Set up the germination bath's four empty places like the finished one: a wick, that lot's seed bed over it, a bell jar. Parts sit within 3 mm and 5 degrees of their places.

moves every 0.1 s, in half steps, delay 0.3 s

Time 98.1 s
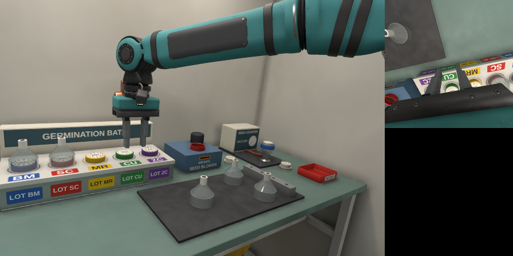C512 R471551408500600500417500445034

R658522487
R640528488
R610532489
R575532492
R541528496
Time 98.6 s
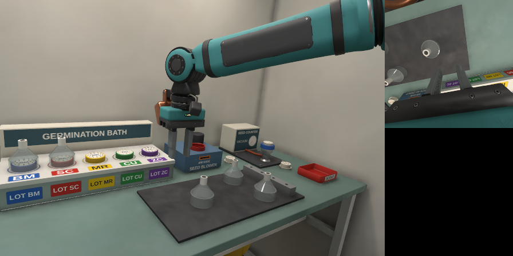C512 R501554406500600500417500445034

R520520499
hold
hold
hold
hold
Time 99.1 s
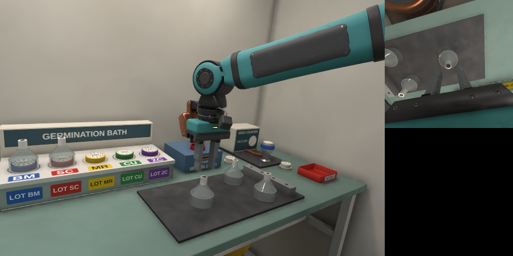C512 R516561405500600500417500445034

R501510498
R501524498
R503538499
R503544499
R503538499
R501528498
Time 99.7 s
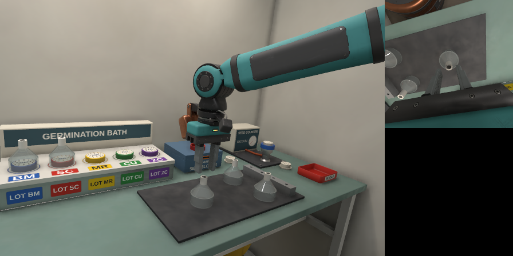C512 R516563404500600500417500445034

R501516498
hold
hold
R503498499500500500480
hold
